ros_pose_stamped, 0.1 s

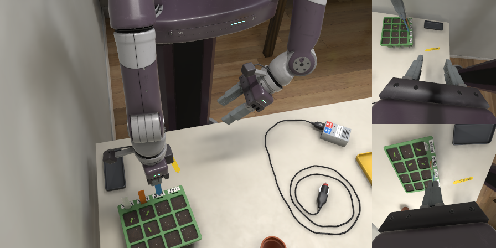R 475 -258 160, -1 0 -100, -100 -6 1, 0. L 365 -36 223, -11 -70 -70, -99 17 -1, 54. Camera 866 -292 889, -58 17 -80, 29 96 0
right_pose: {position: {x: 0.4754, y: -0.2583, z: 0.1598}, orientation: {x: 0.728, y: -0.686, z: -0.003, w: 0.001}}
right_gripper: {position: 0.0001}
left_pose: {position: {x: 0.3649, y: -0.0364, z: 0.2232}, orientation: {x: 0.592, y: -0.707, z: 0.253, w: 0.292}}
left_gripper: {position: 0.0537}

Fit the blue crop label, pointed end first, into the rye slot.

right_pose: {position: {x: 0.4752, y: -0.2580, z: 0.1517}, orientation: {x: 0.727, y: -0.686, z: 0.000, w: 0.002}}
left_pose: {position: {x: 0.3649, y: -0.0363, z: 0.2231}, orientation: {x: 0.592, y: -0.707, z: 0.253, w: 0.292}}
